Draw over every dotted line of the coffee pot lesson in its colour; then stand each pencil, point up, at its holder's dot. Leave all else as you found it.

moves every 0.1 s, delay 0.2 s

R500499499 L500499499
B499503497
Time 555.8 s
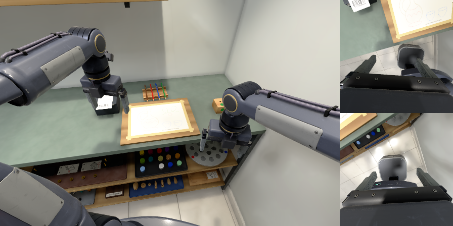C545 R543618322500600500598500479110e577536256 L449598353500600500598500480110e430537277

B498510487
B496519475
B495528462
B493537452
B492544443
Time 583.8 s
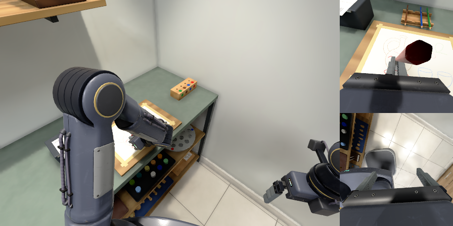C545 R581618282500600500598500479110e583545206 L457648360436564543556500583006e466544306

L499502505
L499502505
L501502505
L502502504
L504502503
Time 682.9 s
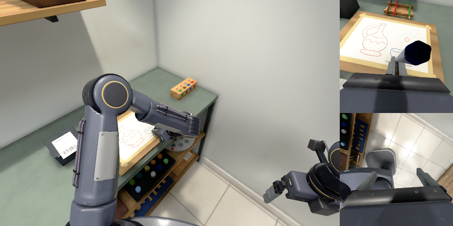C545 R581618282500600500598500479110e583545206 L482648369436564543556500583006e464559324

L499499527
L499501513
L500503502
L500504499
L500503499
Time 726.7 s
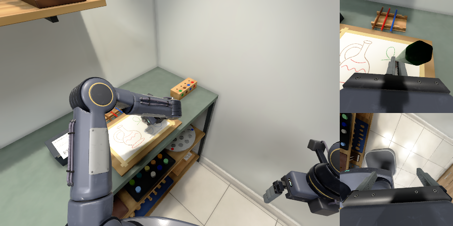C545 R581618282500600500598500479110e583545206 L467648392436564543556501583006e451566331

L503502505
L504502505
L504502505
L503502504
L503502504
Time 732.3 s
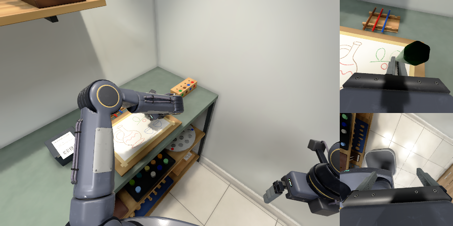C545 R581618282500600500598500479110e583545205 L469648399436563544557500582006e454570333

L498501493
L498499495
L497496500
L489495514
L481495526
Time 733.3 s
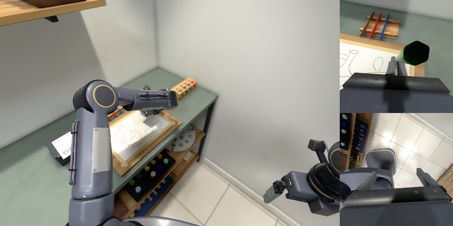C545 R581618282500600500598500479110e583545205 L463647405437564543556500583006e451570333

L497502494
L497502492
L498502492
L499502492e496501500
L500502492
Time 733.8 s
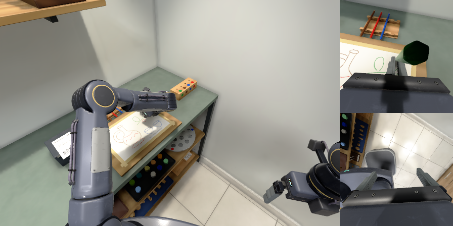C545 R581618282500600500598500479110e583545205 L462648404437564544557499582006e450570333

L500502493
L501502493
L501502492
L502502492
L502502493
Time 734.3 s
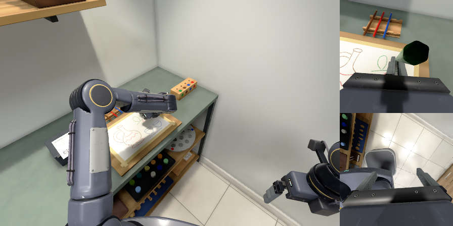C545 R581618282500600500598500479110e583545205 L462648401436563544557500582006e449569332

L503502493
L503502493
L504502493
L505502493
L505502494
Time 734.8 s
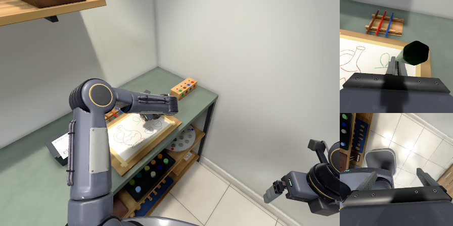C545 R581618282500600500598500479110e583545205 L463648398436563544557500582006e450568332

L505502495
L505502495
L506502495
L506502495
L507502496
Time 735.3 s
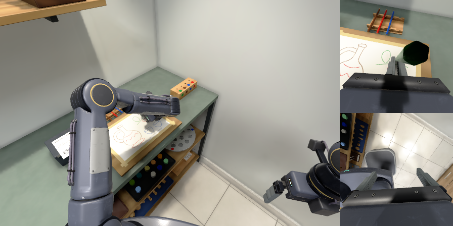C545 R581618282500600500598500479110e583545205 L466648396436563544556500583006e451568332

L507502496
hold
hold
hold
L501498498
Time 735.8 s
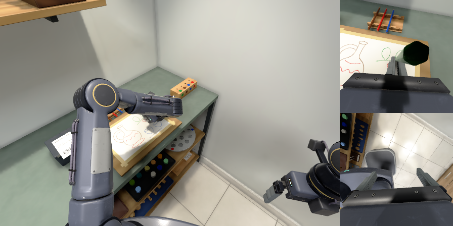C545 R581618282500600500598500479110e583545206 L468648395436563544556500583006e453568332

L501495498499501498500
L499491500499503498500
L499490501498507497500
L498490501495511495500
L496491501493515493500
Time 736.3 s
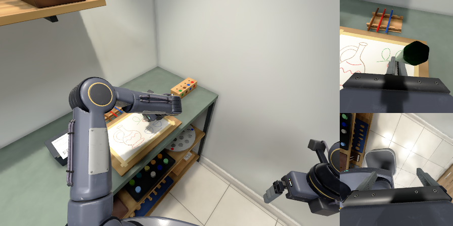C545 R581618282500600500598500479110e583545205 L468646395439566545559500580006e451566330

L494491503492518492500
L492491504491520492500e466490482
L490491503490520493500e467493482
L488491503489521494500e469495483
L487493504489521495500
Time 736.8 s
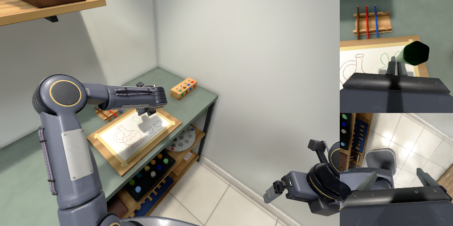C545 R581618282500600500598500479110e583545205 L465641397464579550582501558006e437559322

L486495504489520495500
L486496503488520496500
L486496502488521498500
L488497501489519499500
L490498500491516499500
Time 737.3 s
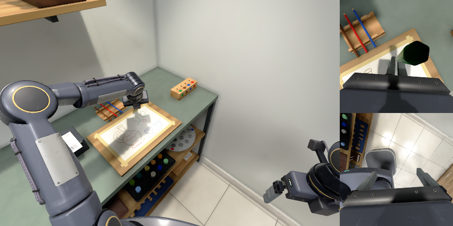C545 R581618282500600500598500479110e583545206 L458638399489591540597502523006e423559315

L493499499493511500500
L494499500496506501500
L498500500498503501500
hold
L500499499
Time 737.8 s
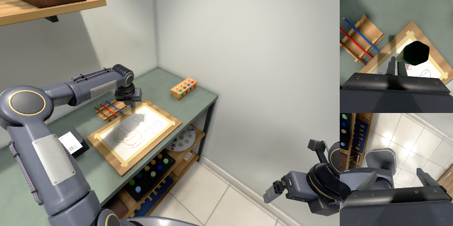C545 R581618282500600500598500479110e583545205 L454638400497596529600503501006e418564316

hold
hold
L497498502499503500500
L494498504496507500500
L493499504493512501500
L492499504490516502500e499519515
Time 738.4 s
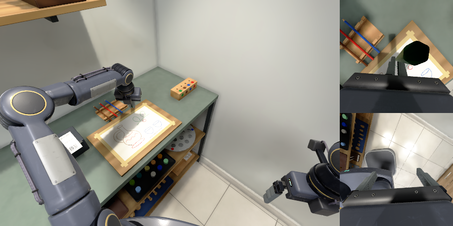C545 R581618282500600500598500479110e583545205 L453637401498596527600503497006e418564317

L491499505488519503500
L488499506488521504500
L487499508488522505500
L485499508488522507500
L484500509489522508500
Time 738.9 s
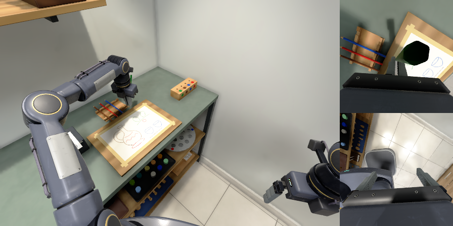C545 R581618282500600500598500479110e583545205 L448637404499600507593504463006e419574325

L483500508490522509500
L483500501490522510500
L483500495491522510500
L482500495492522511500
L481500498493522512500
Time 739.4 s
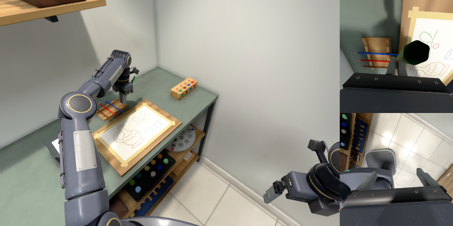C545 R581618282500600500598500479110e583545205 L439638407483598490569505428006e432583336

L481501503494522512500
L481501508495522513500
L482501513496522513500
L482501517497521513500e506508504
L482502521498522514500
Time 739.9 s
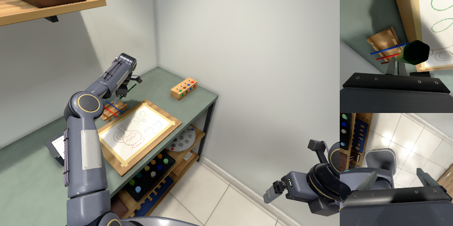C545 R581618282500600500598500479110e583545205 L429638409457590491532506406006e436584338

L483502525500522514500
L485502530501522514500
L486503532502522514500
L488503527504522514500
L489503520505522513500
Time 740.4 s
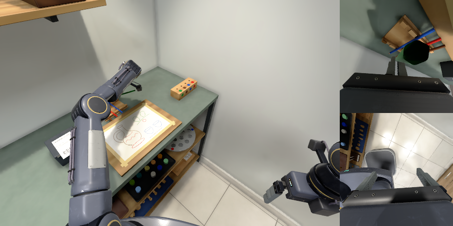C545 R581618282500600500598500479110e583545205 L420640423435575512490507401006e439588340

L490503515506523513500
L493504511506522512500e480487489
L496504507506519510500
L498504505506515507500
L499504503504511505500
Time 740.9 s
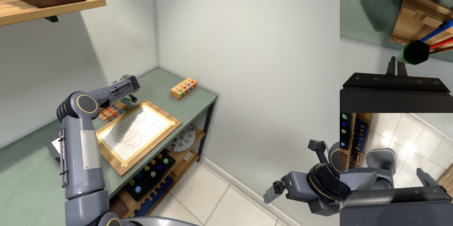C545 R581618282500600500598500479110e583545205 L415642433431555546449508414006e433583336

L499505502502507503500
hold
L499500499
hold
hold
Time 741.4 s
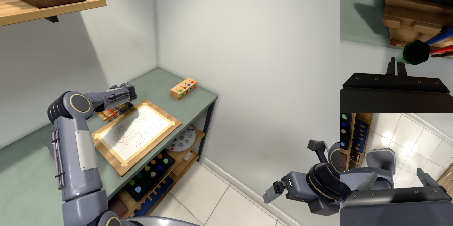C545 R581618282500600500598500479110e583545205 L414645434435548559437508423006e429581334

L500507499
L500514499
L500515499
L500510499
L500506499
L500503499501500500510
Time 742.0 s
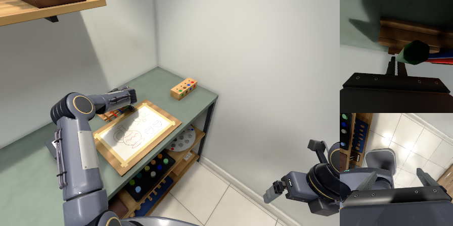C545 R581618282500600500598500479110e583545205 L414650434435548559437508423006e429583335

hold
L500500499500500500500
hold
hold
hold
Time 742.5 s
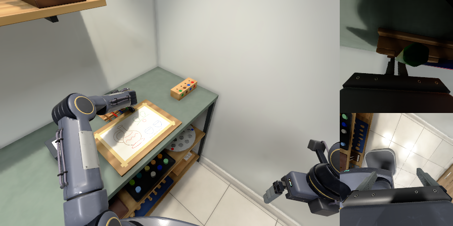C545 R581618282500600500598500479110e583545205 L414652434435548559437509423015e429584336

hold
hold
L500489499
L500481499
L501481496499497499500
L502486493498493497500
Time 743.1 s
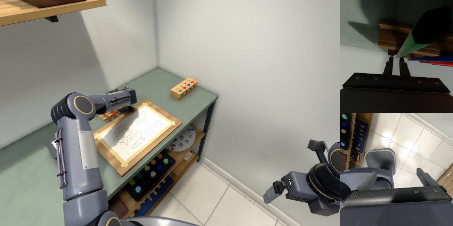C545 R581618282500600500598500479110e583545205 L414649434435548559437509423016e430583335

L505488488496488495500e504500501
L507488483495484493500
L510488476495481491500
L514487469495480490500
L518486463495479490500
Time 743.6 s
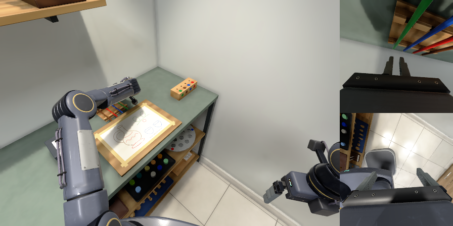C545 R581618282500600500598500479110e583545205 L416642428429557541455509411016e431581335

L521486458495478489500
L523486455497478488500
L525485452498477488500e498486491
L527485451499477489500e495486489
L528486449500477488500
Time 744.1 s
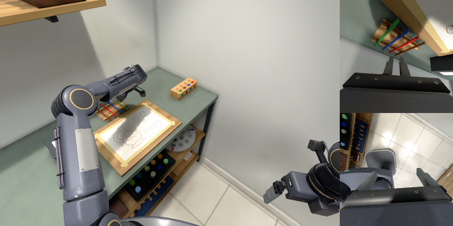C545 R581618282500600500598500479110e583545205 L427635407433574509494507400016e435575333

L529486448501478488500
L530486448502478489500
L530487448502478489500
L529488449503478489500
L529489450505477489500
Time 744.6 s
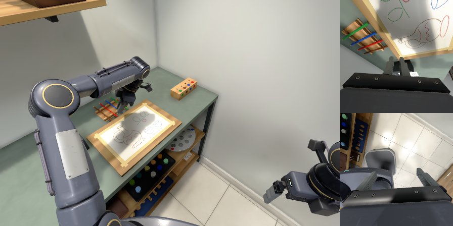C545 R581618282500600500598500479110e583545205 L443627380452587487536505407016e431564324

L529490453506477489500e489479469
L529490454506477490500e490479466
L527491457507477490500e493478463
L525492461508477491500
L522493465509477492500
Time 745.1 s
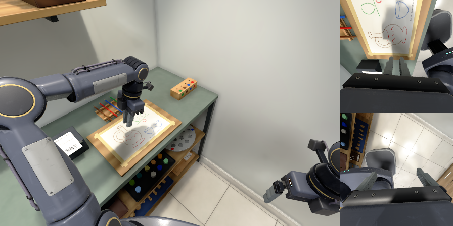C545 R581618282500600500598500479110e583545206 L459622355477595481571503429016e425551307

L519495471509477493500
L517496475510478493500
L512497482509480494500
L508498488508483496500
L505500493505488498500
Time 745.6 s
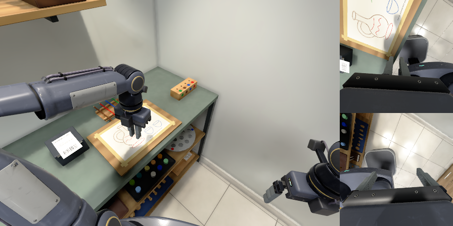C545 R581618282500600500598500479110e583545206 L470619339496600493593501464016e425541286

L503500496503493498500
L501500498
hold
hold
B501499500
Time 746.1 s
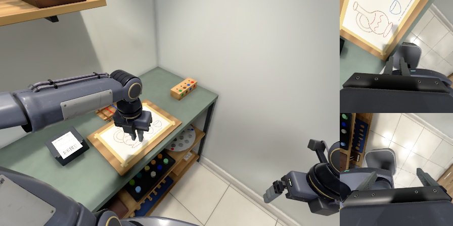C545 R581618282500600500598500479110e583545206 L472619336500600500598500480016e426538277

B507496500
B518490500
B530483500
B540477500
L502500501 B548472499
B551470499
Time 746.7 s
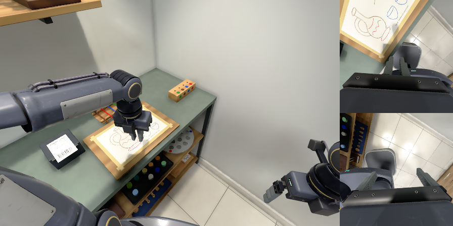C545 R581618283500600500598500479110e583545206 L472619336500600500598500479016e427538277

B550471500
B547473500
B540477500
B530483500
B519489500
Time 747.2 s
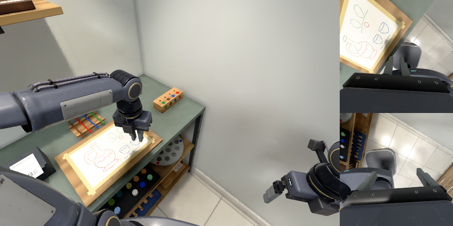C545 R581618282500600500598500479110e583545205 L472619336500600500598500479016e426538276

hold
hold
hold
hold
hold
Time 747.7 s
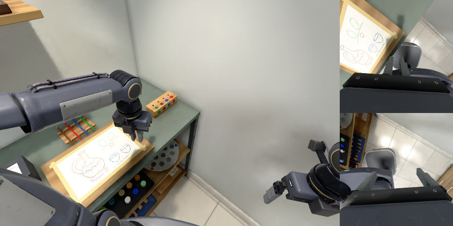C545 R581618282500600500598500479110e583545205 L472619336500600500598500479016e426538276

hold
hold
L494498501500496499500
L488498503499491497500
L478499506498487495500
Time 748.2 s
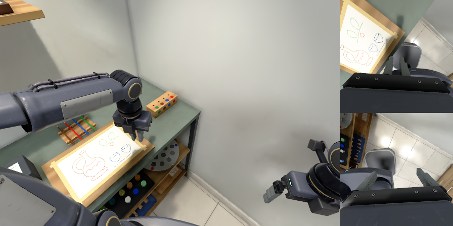C545 R581618282500600500598500479110e583545206 L472619336500600500598500479016e426538277

L468501509498485495500
L460503511499485495500
L455505513499485495500
L454506514500486495500
L451507515500487495500
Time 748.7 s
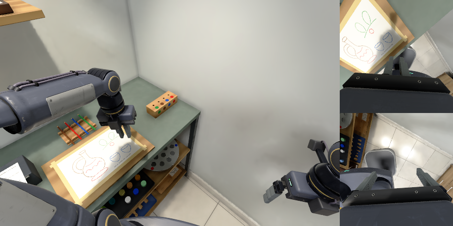C545 R581618282500600500598500479110e583545206 L458619340508600498600492503016e427537272

L451508515500488496500
L451509515500488496500
L452509515500488496500
L451509516501488496500
L451510516501488496500
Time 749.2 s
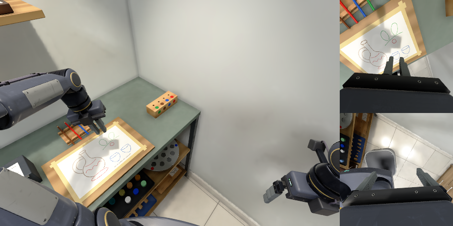C545 R581618282500600500598500479110e583545206 L432623349518598501595482527016e424539275

L451511516501487496500
L451512517501487496500e478517518
L451513518502487496500
L451515518503485496500
L454516518503484496500
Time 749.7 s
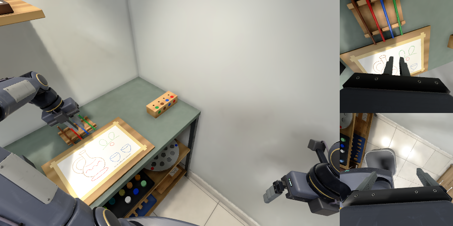C545 R581618282500600500598500479110e583545206 L405629358525596507584474548016e415546285

L461517517503483495500
L472516515503484495500
L483514510503488497500
L494511506502493499500
L500505502
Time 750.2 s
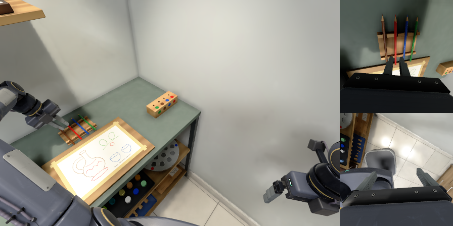C545 R581618282500600500598500479110e583545206 L382638368531593520563465569016e404558294

L501501500
hold
hold
L504507502
L507516504501501500500
L508523505
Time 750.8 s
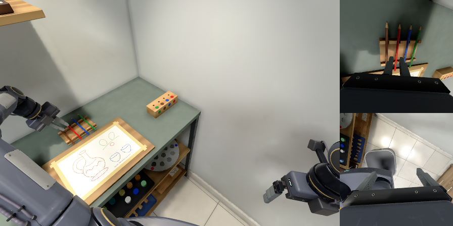C545 R581618282500600500598500479110e583545206 L380642369530593523559463572016e403559295

L508522505
L507516504
L504508502
hold
hold
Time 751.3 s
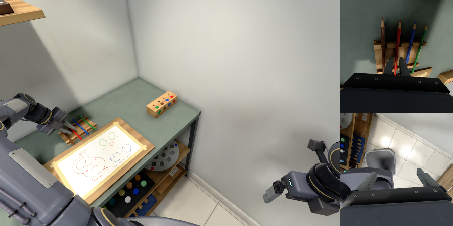C545 R581618282500600500598500479110e583545206 L384652372530592523559462571016e401563298

L500499499500500500494
hold
hold
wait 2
L501499499500500500497
hold
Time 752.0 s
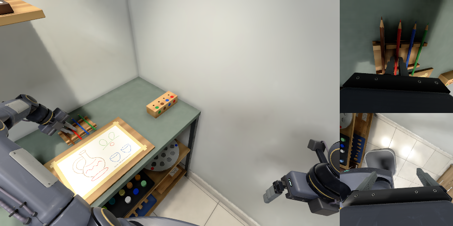C545 R581618282500600500598500479110e583545206 L384653372530592523559462571010e401563298

L500499499500500500497
hold
hold
hold
hold
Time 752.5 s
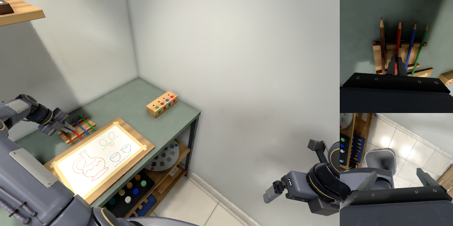C545 R581618282500600500598500479110e583545206 L384653372531592523559462571006e401563298

L501492499
L501485500
L503481501499497500500
L505481503498494501500
L511482508496489502500
L518482513494485502500
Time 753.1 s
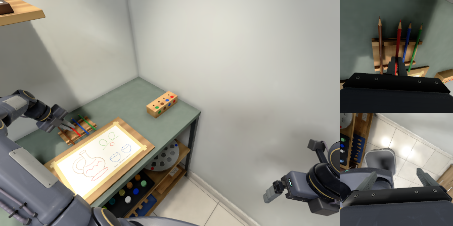C545 R581618282500600500598500479110e583545206 L385647373530593523557463574006e402561297

L526484519493483501500
L531487522493483501500
L534491525493483500500
L536495526494484500500e513503519
L537498527494484499500
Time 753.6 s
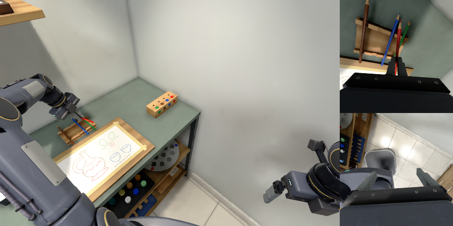C545 R581618282500600500598500479110e583545206 L397639383521596519534474591006e411557302

L538500527494484499500
L539503527494484499500
L540506528494482498500
L538510527494481497500
L538514527494480497500
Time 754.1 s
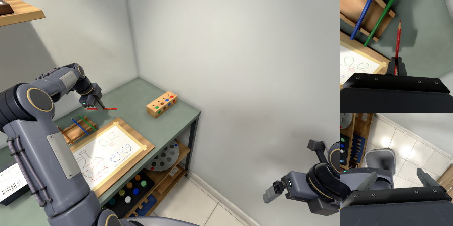C545 R581618282500600500598500479110e583545205 L418640398518598513504486599006e420560314

L530516521494481497500
L524518516495483496500
L514517509496487497500
L508516504498492497500
L503511501502496494500
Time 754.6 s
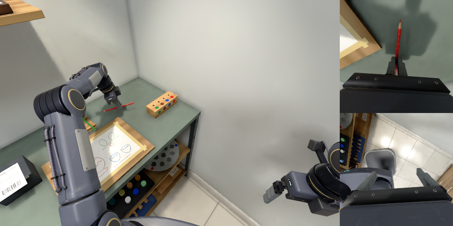C545 R581618282500600500598500479110e583545205 L434649410520598508470498595006e429571328

L500508499504499490500
L500503499505500487500
L500502499505500486500
L500501499505500486500
L500500499505501486500
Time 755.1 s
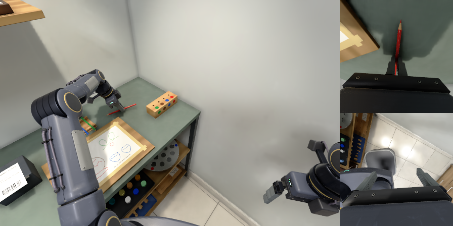C545 R581618282500600500598500479110e583545205 L436653411535593514465500594006e425575329

L500500499506501486500
L500500499506500486500
L500500499505500486500
L500500499505500486500
L501500499505500486500
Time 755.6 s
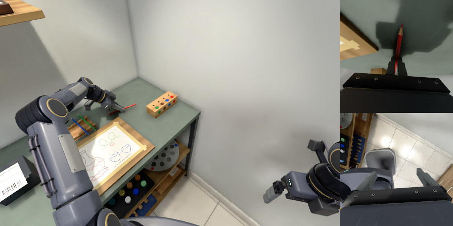C545 R581618282500600500598500479110e583545206 L436653411557579522465500594006e415579326

L500500499506501487500
L500500499505501488500
L500500499503500492500
L500500499500500501500
L500500498496500511500
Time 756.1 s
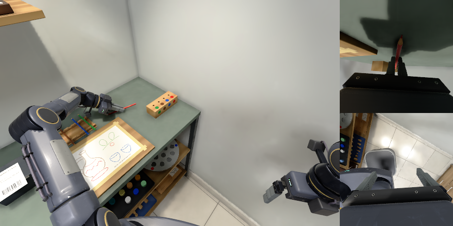C545 R581618282500600500598500479110e583545206 L437653411574562528465500594006e407586324

L500499498494500516500
L500498499494500518504
L500500499494501518500
L500500499494501517500
L499499499495500514500
